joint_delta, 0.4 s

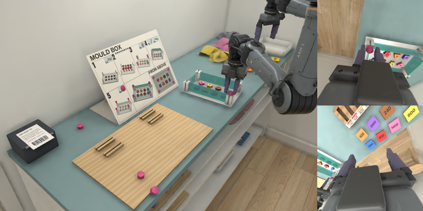R joints 36 -4 -7 67 3 -103 5, 619 -169 198, 0 0 -100, 0 -100 0, 94. L joints -7 4 -15 106 18 -99 123, 380 191 85, 0 0 -100, 81 58 0, 29. Torso joints 651. Base. Camera -388 844 655, 76 -31 -57, -37 -93 1

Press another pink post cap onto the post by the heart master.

L433497599573504488415508 B500500500
